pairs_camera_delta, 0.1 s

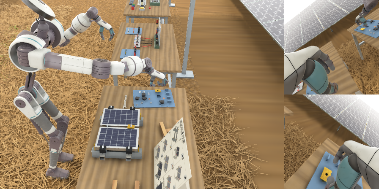R 131 -64 2170, -2 82 57, 100 -2 6, 28, tips 24 25 133, 24 92 136, 9 54 93. L -319 -509 2404, -2 82 57, -100 -3 2, 40, tips 21 -28 153, 33 -89 155, 9 -88 155. Base. Camera 1232, 2 -83 -56

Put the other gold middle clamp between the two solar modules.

R: position x=+0 y=+3 z=+2 grip=+1 thumb thumb_x=+0 thumb_y=+0 thumb_z=+0 index index_x=+0 index_y=+0 index_z=+0 middle middle_x=+0 middle_y=+0 middle_z=+0 | L: position x=+0 y=+0 z=+0 grip=-1 thumb thumb_x=+0 thumb_y=+0 thumb_z=+0 index index_x=+0 index_y=+0 index_z=+0 | base forward=+0 left=+0 turn_left=+0.0
